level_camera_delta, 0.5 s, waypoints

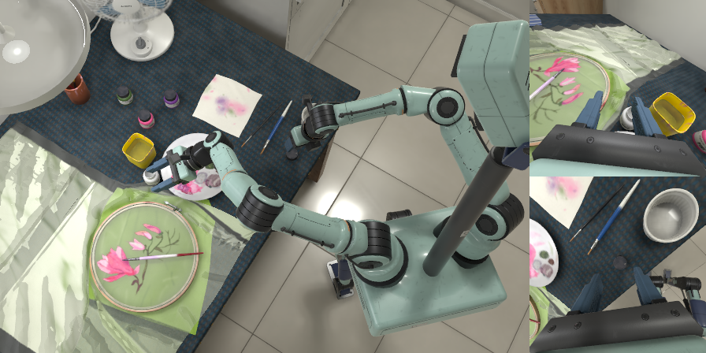R 125 1553 670, -22 97 11, 91 16 37, 56. L -288 1557 558, -84 48 -26, -29 1 96, 52. Camera 1661, 2 94 34, 100 -2 0

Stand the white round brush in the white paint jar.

R541458478513499525500 L529488354508517459500
